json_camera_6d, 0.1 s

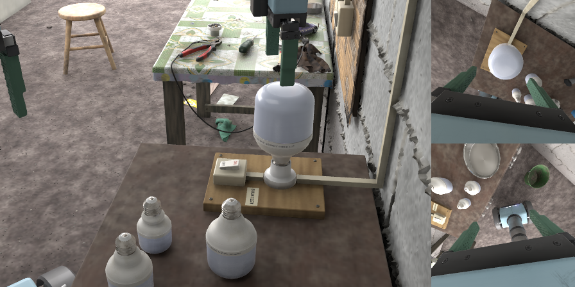R -271 -24 562, 2 85 52, -79 33 -51, 110. L 99 -127 811, 2 85 52, 9 52 -85, 110. Camera 554, -2 -85 -52
{"right": {"position": [-0.271, -0.024, 0.562], "rotation": [0.609, 0.403, -0.683, -0.793, 0.326, -0.515], "gripper": 0.110}, "left": {"position": [0.099, -0.127, 0.811], "rotation": [0.996, -0.059, 0.068, 0.088, 0.518, -0.851], "gripper": 0.110}}

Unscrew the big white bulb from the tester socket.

{"right": {"position": [-0.271, -0.024, 0.562], "rotation": [0.609, 0.404, -0.682, -0.793, 0.327, -0.514], "gripper": 0.110}, "left": {"position": [0.104, -0.123, 0.809], "rotation": [0.959, 0.134, -0.249, -0.283, 0.503, -0.817], "gripper": 0.110}}
